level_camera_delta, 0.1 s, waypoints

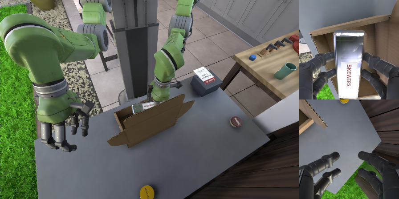R -207 391 115, 0 91 -42, -21 -41 -89, 34, tips 18 -25 147, 18 25 147, -18 25 147, -18 -25 147. L 35 536 310, -12 99 -6, 24 -3 -97, 47, tips 18 31 146, 18 -32 146, -18 -31 146, -18 31 146. Base. Camera 1449, 2 85 53, 100 -2 0

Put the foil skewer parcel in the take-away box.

R500500500499499500501t500500500i500500500m500500500r500500500 L489503485501509504485t500491498i500513497m500514497r500486497 B500500500
